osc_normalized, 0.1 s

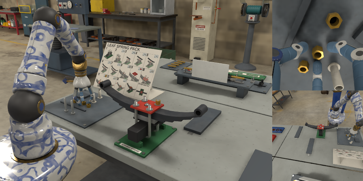R 482 229 887, 0 0 -100, 100 1 0, 38, tips 0 -27 147, 23 14 147, -23 13 147. Base. Camera -306 -750 1441, 73 57 -38, 61 -79 -2

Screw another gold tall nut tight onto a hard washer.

[0.000, 0.000, 0.000, 0.000, 0.000, 0.000, 0.53, 0.000, 0.013, 0.000, -0.020, -0.009, 0.000, 0.023, -0.012, 0.000, 0.000, 0.000, 0.000]
